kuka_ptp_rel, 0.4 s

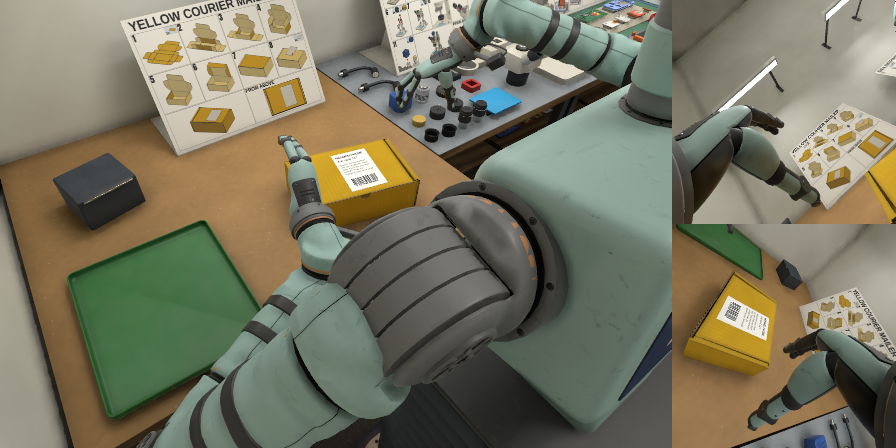R joints 41 60 -25 113 99 -84 20, 485 -208 173, 0 0 -100, 63 78 0, 81, tips 13 -10 103, 18 87 105, 3 89 106. L joints 17 49 -50 136 -42 -64 104, 439 127 189, 86 -20 -47, -45 13 -88, 81, tips 13 11 103, 18 -89 104, 3 -89 106. Torso joints 230. Base. Camera -58 392 647, 57 -40 -72, -57 -82 0

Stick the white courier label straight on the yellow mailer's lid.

END
